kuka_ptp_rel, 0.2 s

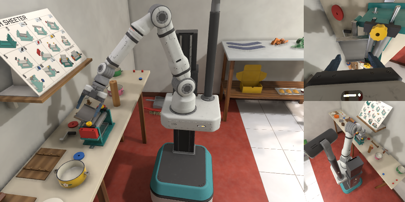R joints 65 13 122 67 19 46, 353 -462 149, 52 -39 -76, -3 88 -48, 85. Torso joints 399. Base. Camera 1151 75 713, -84 -20 -51, -20 98 -6

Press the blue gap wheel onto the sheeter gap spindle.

PTP_REL {A1 0.08, A2 -0.28, A3 0.09, A4 -0.48, A5 0.13, A6 0.45}
